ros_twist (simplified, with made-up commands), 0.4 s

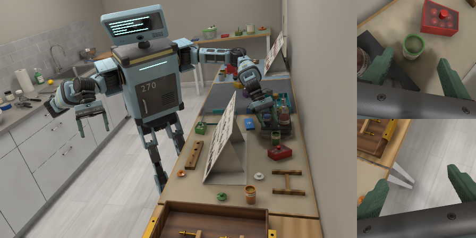R 518 -438 1198, 63 -13 -77, -19 -98 1, 90. L 639 365 972, 62 -5 -78, -9 -100 0, 67. Base. Camera 1569 -469 1682, -83 32 -45, 43 88 -17

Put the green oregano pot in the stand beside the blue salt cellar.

right_twist: {linear: {x: 0.000, y: 0.000, z: 0.000}, angular: {x: 0.00, y: 0.00, z: 0.00}}
right_gripper: {position: 0.090}
left_twist: {linear: {x: 0.025, y: -0.003, z: -0.031}, angular: {x: 0.00, y: 0.00, z: 0.00}}
left_gripper: {position: 0.067}
cmd_vel: {linear: {x: 0.000, y: 0.000}, angular: {z: 0.000}}
